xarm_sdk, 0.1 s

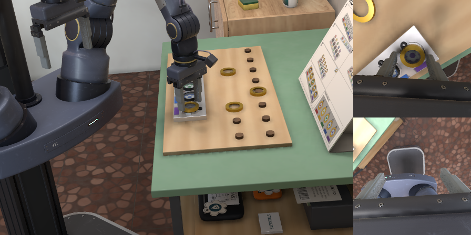R 336 -101 1133, 0 0 -100, 0 -100 0, 110. L 370 258 852, 0 0 -100, -10 -99 0, 58. Camera 1263 -812 1583, -58 65 -49, 78 62 -9
right.set_servo_cartesian([335.7, -101.2, 1133.5, 179.9, 0.1, 0.0])
right.set_gripper_position(850)
left.set_servo_cartesian([370.0, 257.6, 852.1, 179.9, 0.0, -5.8])
left.set_gripper_position(446)

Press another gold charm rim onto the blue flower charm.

right.set_servo_cartesian([335.4, -101.2, 1133.5, 179.9, 0.1, -0.1])
left.set_servo_cartesian([386.7, 273.3, 862.8, 179.9, 0.1, 0.6])
